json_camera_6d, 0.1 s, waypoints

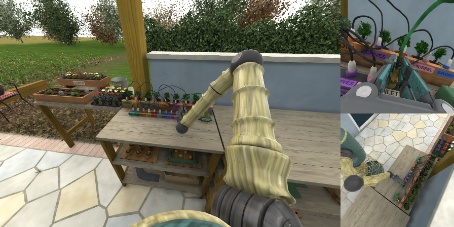R 111 -27 965, 14 -53 84, 99 8 -11, 15. Base. Head -36 35. Camera 615, 0 -82 -57
{"arm": {"position": [0.111, -0.027, 0.965], "rotation": [0.005, -0.846, -0.533, 0.991, 0.076, -0.112], "gripper": 0.015}, "base": [0.000, 0.000, 0.000], "head": [-0.626, 0.610]}

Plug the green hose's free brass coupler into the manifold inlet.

{"arm": {"position": [0.111, -0.018, 0.973], "rotation": [0.005, -0.846, -0.533, 0.991, 0.076, -0.112], "gripper": 0.000}, "base": [0.000, 0.000, -0.001], "head": [-0.613, 0.610]}
